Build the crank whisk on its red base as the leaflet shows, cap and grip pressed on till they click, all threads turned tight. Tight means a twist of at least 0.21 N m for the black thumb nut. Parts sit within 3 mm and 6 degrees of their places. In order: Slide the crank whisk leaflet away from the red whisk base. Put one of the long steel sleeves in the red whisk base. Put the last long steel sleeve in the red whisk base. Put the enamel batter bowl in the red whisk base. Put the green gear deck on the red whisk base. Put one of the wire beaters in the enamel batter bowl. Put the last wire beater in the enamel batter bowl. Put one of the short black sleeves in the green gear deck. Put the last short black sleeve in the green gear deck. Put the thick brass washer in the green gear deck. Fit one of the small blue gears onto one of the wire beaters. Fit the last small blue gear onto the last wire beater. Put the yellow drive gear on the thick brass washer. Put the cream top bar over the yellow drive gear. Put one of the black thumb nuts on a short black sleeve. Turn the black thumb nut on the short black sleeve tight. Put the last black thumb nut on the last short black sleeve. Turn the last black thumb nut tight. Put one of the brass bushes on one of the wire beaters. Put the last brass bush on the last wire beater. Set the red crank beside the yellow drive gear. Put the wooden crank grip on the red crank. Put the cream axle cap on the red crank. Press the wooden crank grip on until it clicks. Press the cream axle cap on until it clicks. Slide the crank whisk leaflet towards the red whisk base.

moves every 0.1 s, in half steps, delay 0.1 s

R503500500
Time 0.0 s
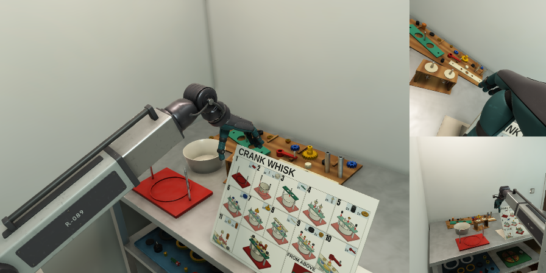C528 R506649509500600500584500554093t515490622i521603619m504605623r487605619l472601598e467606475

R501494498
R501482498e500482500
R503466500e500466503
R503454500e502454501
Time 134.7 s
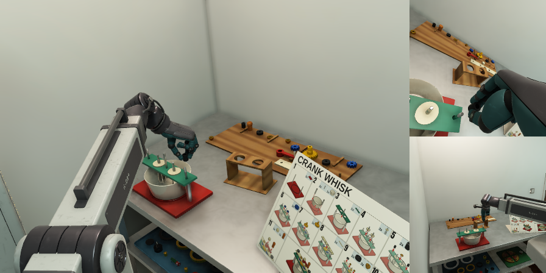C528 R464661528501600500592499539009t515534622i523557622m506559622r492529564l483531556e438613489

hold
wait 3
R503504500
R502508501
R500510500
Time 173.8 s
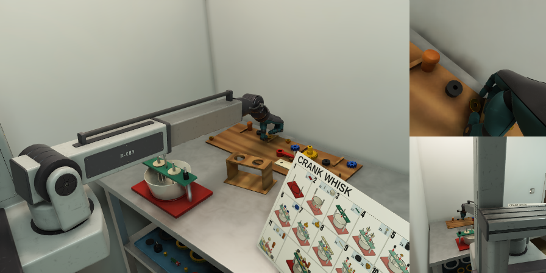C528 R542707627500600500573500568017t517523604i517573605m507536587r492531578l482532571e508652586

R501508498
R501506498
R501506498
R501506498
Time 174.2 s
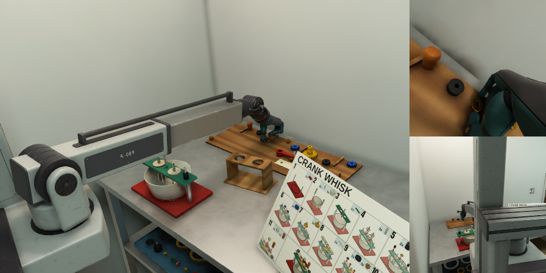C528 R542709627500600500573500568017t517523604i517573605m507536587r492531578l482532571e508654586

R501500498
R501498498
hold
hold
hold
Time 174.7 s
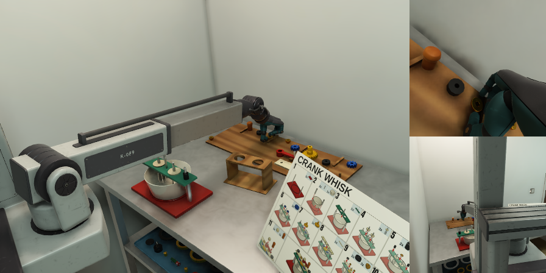C528 R542709627500600500573500568017t517523604i517573605m507536587r492531578l482532571e508654586

hold
Rt500501500i500499500
Rt501505500i501495500
hold
Ri500495500
Rt500502500i500495500
Rt500502500i501495500
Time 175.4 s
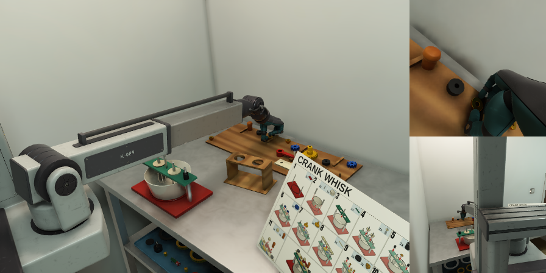C528 R542709627500600500573500568010t518527604i518568605m507536587r492531578l482532571e508654586

Ri501495500
Rt500503500i501495499
R501500498t500500499i500499499
R501502498t500502498i500498498m500499498r500500498l501500499
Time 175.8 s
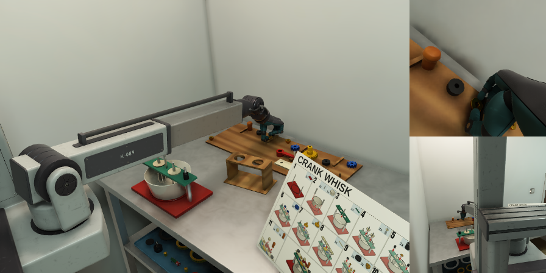C528 R542709627500600500573500568006t517529605i519563605m507536587r492531578l482532571e508654586

Rt500503498i500497498m500498496r500499496l502499496
Rm500498496
R501502498t501503499i501496499m500498496r500499496l502499496
Rm500498496r500499496l501499496
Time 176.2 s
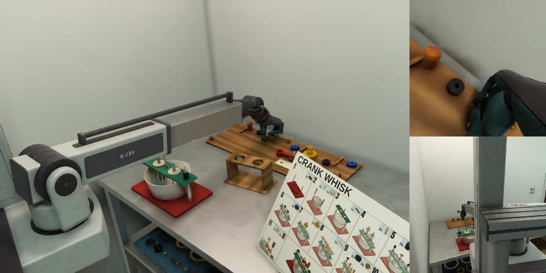C528 R542709626500600500573500568004t518530604i518563604m507535583r492530575l483531567e508654586

Rm500498496r500499496l501499496
Rt500502498m500499496r500499496l501500497
R503502500m500499496r500499496l501500497
Rm500499496r500499496
hold
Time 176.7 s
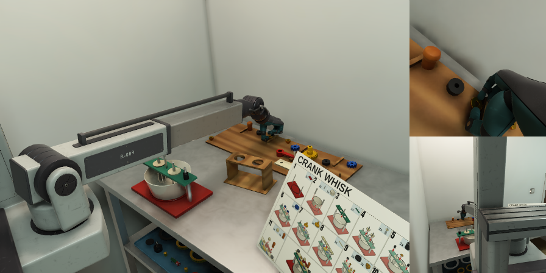C528 R542709626500600500573500568002t518530604i519563604m507532577r492529570l484530561e508654586

Rm500500497r500500497l500501499
hold
R501498498
R501488498m500500498r499500497l501500499
R500474497
R487462484
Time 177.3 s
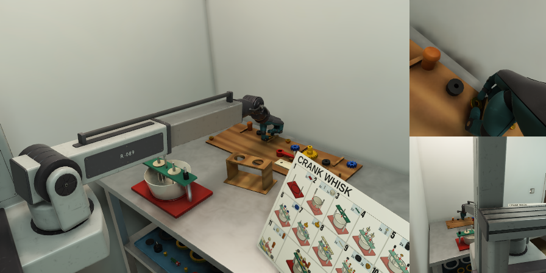C528 R542708626500600500573500568002t518531604i519563605m507532574r492529567l483531559e508653586

R473458470
R468460463
R469466465
R477476471
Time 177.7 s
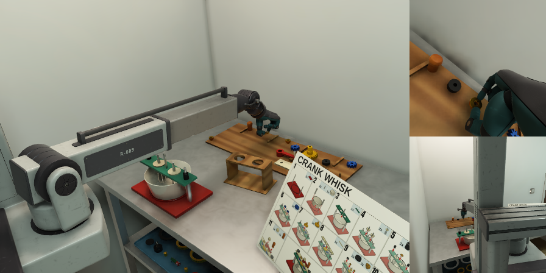C528 R537700622500600500573500568002t518531604i519563605m507532573r492528566l483531558e503646581

R485484480
hold
R500498497
hold
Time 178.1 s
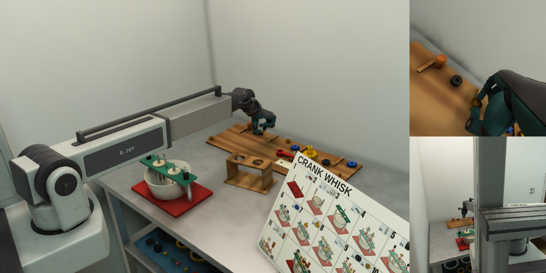C528 R533696617500600500573500568002t518531604i519563605m507532573r492528566l483531558e499643577

hold
B499498500
B497491500
B495480500
B492469500
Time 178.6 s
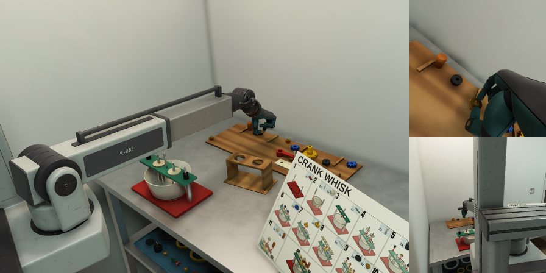C528 R534696616500600500573500568002t518531604i519563605m507532573r492528566l483531558e500643575

B489459500
B486452500
B485446500
B484442500
